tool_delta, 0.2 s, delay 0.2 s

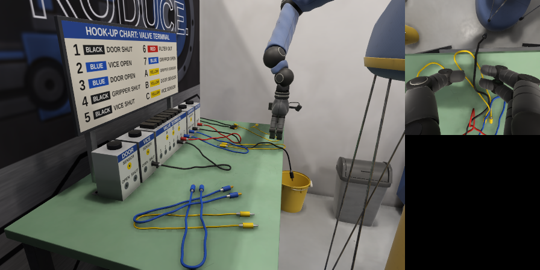R 335 383 1051, -1 100 1, -39 1 -92, 28, tips 0 -26 159, 15 25 160, -15 24 160. Base. Camera 1287, 0 33 94, 100 0 0

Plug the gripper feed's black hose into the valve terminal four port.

R501502516500500500500t500500501i500500500m500500500 B500500500
